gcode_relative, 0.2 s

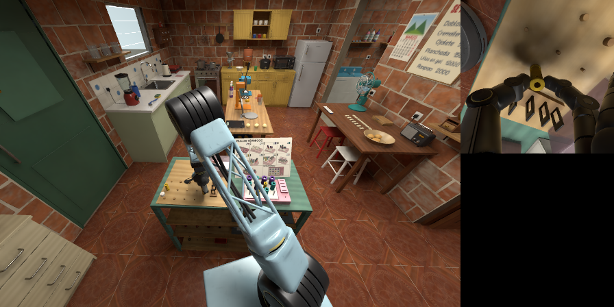R 670 189 930, 9 1 -100, 97 21 9, 17, tips 0 -22 176, 30 118 163, 0 18 178, -30 122 159. Base. Head -15 41. Camera 22 181 1766, 73 -20 -65, -27 -96 0

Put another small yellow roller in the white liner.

G91 G1 X0.1 Y0.2 Z8.8 A0.0 B0.0 C0.0 S1.2
M100 (thumb) 0.0 3.4 -1.3
M100 (index) 0.0 -5.7 5.2
M100 (middle) 0.0 -3.7 -1.5
M100 (ring) 0.0 -3.8 2.6
